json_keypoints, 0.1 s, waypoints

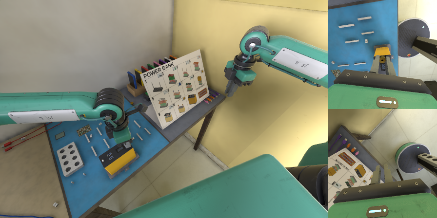R 437 -438 212, 0 0 -100, -99 14 0, 11. L 407 29 111, 0 0 -100, -100 -8 0, 18. Base. Camera 130 -28 559, 65 -23 -73, -33 -94 0
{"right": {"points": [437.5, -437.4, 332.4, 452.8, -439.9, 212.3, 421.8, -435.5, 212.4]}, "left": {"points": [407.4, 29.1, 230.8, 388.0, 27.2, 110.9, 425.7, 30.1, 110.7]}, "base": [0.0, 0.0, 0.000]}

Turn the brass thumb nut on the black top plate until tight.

{"right": {"points": [437.2, -436.6, 333.1, 452.4, -439.2, 213.1, 421.4, -434.8, 213.2]}, "left": {"points": [408.3, 29.1, 232.6, 385.9, 26.7, 112.7, 429.0, 30.3, 112.4]}, "base": [-0.1, 0.1, 0.000]}
